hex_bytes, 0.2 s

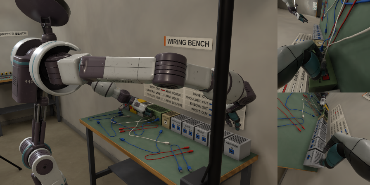R 486 532 1234, 36 92 14, -36 0 93, 14, tips 21 34 153, 23 83 155, 8 54 93. L 73 697 1829, 64 68 36, -57 12 81, 2, tips 26 -42 133, 27 -73 135, 9 -56 78. Base. Camera 739, 0 27 96, 100 2 0

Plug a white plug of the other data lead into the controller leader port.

800800800800800800E188008008008008008008008008008037FC804817794819FFF800800800800800800800800800800800800
